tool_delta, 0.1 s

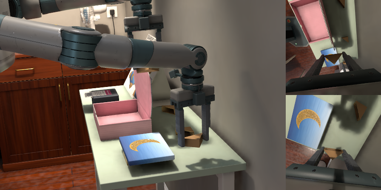R 129 506 1200, 0 100 0, 89 0 45, 76. L -1 309 1401, 5 98 -18, 100 -3 9, 76. Base. Camera 580, -2 28 96, 100 5 0

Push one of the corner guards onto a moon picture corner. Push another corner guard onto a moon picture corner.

R491485497500501491490 L489467517497501543490 B500500500
